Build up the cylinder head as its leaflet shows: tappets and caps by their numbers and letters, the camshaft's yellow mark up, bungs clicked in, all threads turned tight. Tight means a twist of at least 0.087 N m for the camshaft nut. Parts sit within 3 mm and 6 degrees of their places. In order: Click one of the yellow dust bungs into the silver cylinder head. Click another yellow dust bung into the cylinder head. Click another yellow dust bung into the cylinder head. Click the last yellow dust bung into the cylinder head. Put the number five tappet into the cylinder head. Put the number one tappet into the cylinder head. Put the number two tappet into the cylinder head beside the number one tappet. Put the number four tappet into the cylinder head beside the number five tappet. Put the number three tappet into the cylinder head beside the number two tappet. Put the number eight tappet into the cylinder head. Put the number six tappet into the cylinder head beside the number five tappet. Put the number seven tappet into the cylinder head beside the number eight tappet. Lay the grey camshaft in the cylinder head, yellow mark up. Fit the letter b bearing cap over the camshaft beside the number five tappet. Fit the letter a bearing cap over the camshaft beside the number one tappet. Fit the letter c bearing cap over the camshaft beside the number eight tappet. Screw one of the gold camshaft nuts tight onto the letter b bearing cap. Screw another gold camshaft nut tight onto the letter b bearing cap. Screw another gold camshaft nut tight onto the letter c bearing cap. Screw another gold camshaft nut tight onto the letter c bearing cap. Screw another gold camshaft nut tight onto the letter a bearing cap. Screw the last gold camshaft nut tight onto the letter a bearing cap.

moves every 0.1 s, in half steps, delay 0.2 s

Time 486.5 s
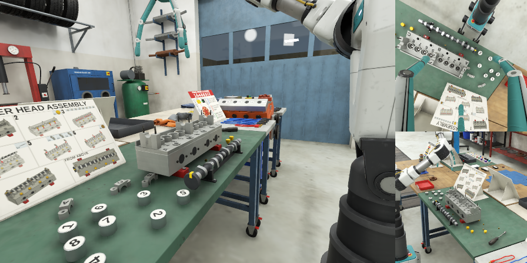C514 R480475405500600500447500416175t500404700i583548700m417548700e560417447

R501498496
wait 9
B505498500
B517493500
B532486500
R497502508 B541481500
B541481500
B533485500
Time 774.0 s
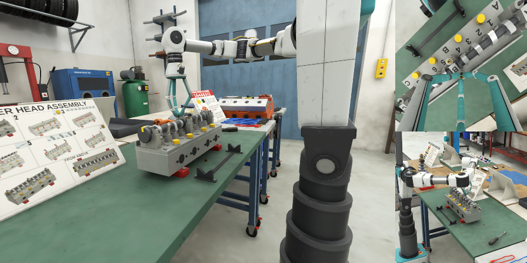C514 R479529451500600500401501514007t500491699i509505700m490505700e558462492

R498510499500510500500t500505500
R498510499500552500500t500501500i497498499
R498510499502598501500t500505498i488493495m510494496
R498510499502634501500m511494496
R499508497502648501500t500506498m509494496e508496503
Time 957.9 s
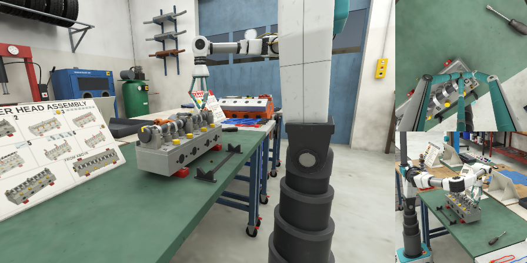C514 R504527496500600499600500497007t500490699i509505700m492505699e593456505

R501496498500350500500
R501498498500352500500e503502499
R499498497500352500500
R499498497500350500500
R501496496500350500500
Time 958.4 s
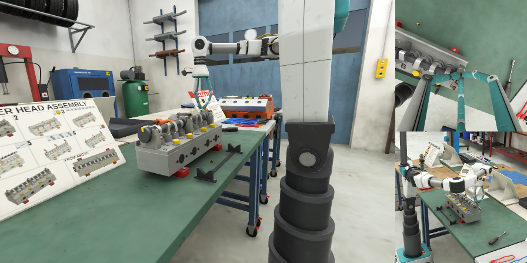C514 R505527496501600499548500588007t500490699i509505700m492505699e593457505

R502500497500350500500e506508499
R501506498500352500500
R499514497500360500500
R499512497500400500500
R501508496500446500500
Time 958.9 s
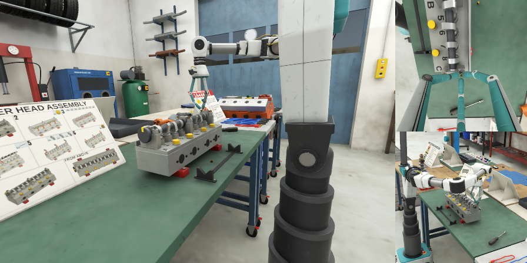C514 R505527497501600500443501582007t500490699i509505700m492505699e592457505

hold
Ri500501500
Rt500498501
Rt500501501i497498500m503499500
R501506498t500503501i495497500m504497500
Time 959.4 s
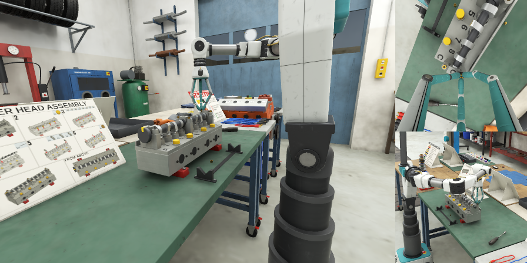C514 R504529496501600500413501549007t500491699i509506700m491505700e592459505

R501508498t500504501i499499500m501500500
Rt500505500
R500510500500510500500t500503499i494496498m505497498
R500510500500550500500t500506497i488493495m511493496e504498501
R500508500500598500500e504494501
R501508498500634500500
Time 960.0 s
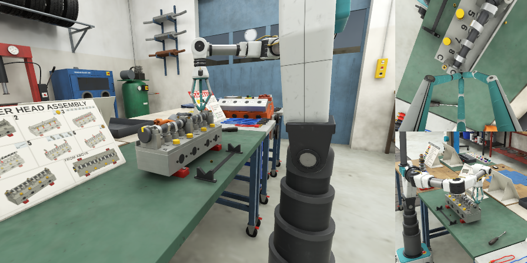C514 R504529496501600500414501552003t500494699i508504700m492504700e592459505

R502508497500648500500t500505498i490495496m509495496
R504508498500652500500t500507498i488494496m511494496
R502508497500652500500t500508497i487493495m512493495e506502502
R502508497498652499500t500509497i486492495m513492495e507500500
R502508497498652499500i484492494m515492494e508498498
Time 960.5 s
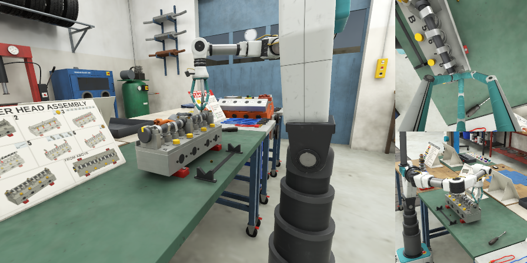C514 R504529496500600500493500600000t500495698i505502699m495503699e593458505

R502508497498652499500t500511496i483491493m516491493e506500499
R502508497501652498500t500512495i482490492m517490492e504500501
R502508497501652498500t500513495i481489492m519489492e504502501
R502508497500654500500t500514495i479488491m520489491e506502499
R502508497500654500500t500515494i478488490m521488490e507502500
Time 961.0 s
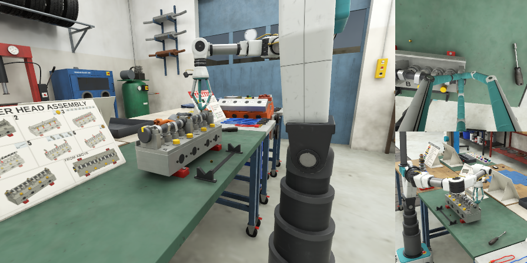C514 R504529496500600500586501551000t500496698i505503699m495503698e593457505

R502508497498654499500m522488490e504504501
R502508497498652499500e506498499
R502508497498652499500
R502508497500652500500
R502508497500652500500
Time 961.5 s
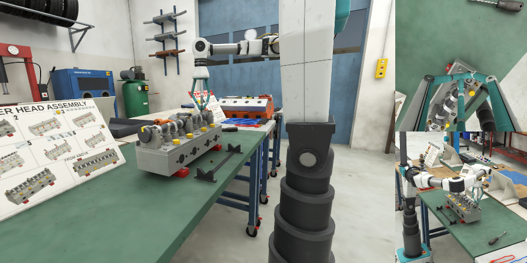C514 R504529496499600500584501445000t500496698i505503699m495503699e593456505

R502508497500652500500
R501508498498652499500e503500499
R501506498498652499500e498496499
R501506498498652499500
R501506498501654498500
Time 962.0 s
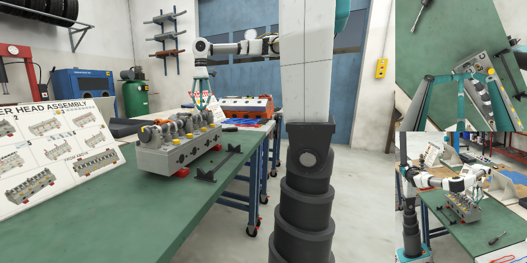C514 R504529496499600500488500401000t500496698i505503699m495503699e594456505

R501506498501646498500
R502506497500604500500
R501506498500556500500
hold
hold
